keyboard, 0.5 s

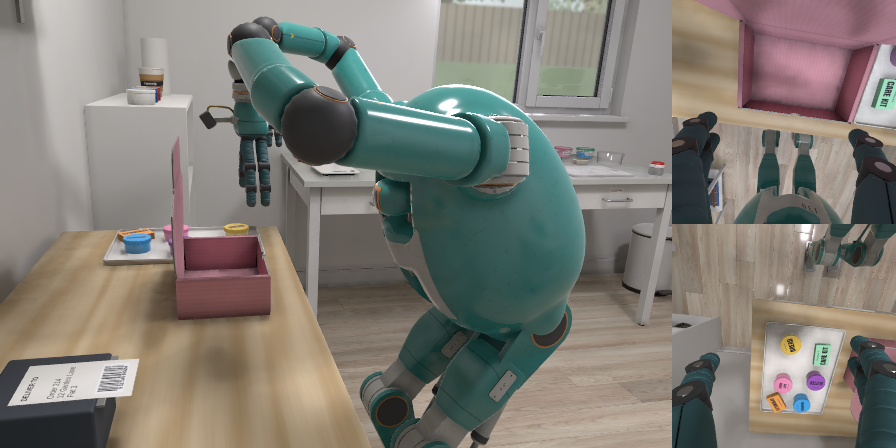R -162 160 1325, 1 100 -3, 38 -3 -93, 126, tips 0 -75 146, 12 74 147, -12 74 147. L -140 202 944, 0 100 0, -31 0 95, 126, tips 0 75 145, 12 -74 147, -12 -74 147. Base. Camera 402, 1 27 96, 100 -4 0

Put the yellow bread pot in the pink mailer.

R> a38 f58 s10 q10
